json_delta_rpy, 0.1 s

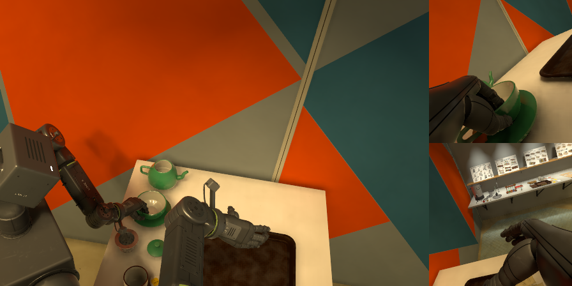R 516 -225 1241, 69 40 -60, 43 -90 -10, 81, tips 13 -10 103, 18 89 104, 3 90 105, -11 90 102, -24 88 86. L 469 217 764, 45 -7 -89, -85 -32 -41, 3, tips 14 -30 105, 17 -48 106, 2 -44 104, -10 -45 102, -23 -54 91. Base. Camera 23 -654 2092, 46 56 -69, 83 -55 11

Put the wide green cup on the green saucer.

{"left": {"grip": 0.15, "thumb": {"thumb_x": 0.0, "thumb_y": 4.9, "thumb_z": -0.9}, "index": {"index_x": -0.3, "index_y": -5.3, "index_z": -0.9}, "middle": {"middle_x": -0.2, "middle_y": -3.5, "middle_z": 0.0}, "ring": {"ring_x": 0.0, "ring_y": -4.6, "ring_z": -0.1}, "little": {"little_x": 0.1, "little_y": -4.4, "little_z": 0.0}}}
